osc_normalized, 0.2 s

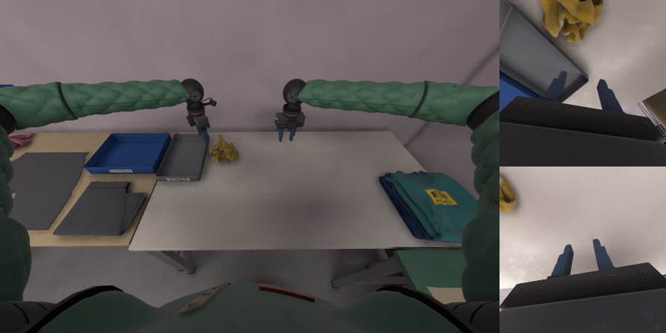R 731 -162 240, 0 0 -100, 11 -99 0, 38. L 757 216 231, 0 0 -100, -84 -55 0, 58. Base. Head 0 49. Camera 144 1 727, 65 0 -76, 0 -100 0

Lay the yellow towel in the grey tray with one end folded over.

[0.040, 0.199, -0.102, -0.003, 0.001, 0.215, 0.36, 0.187, -0.024, -0.064, -0.002, -0.002, 0.132, -0.11, 0.000, 0.000, 0.000, 0.000, 0.000]
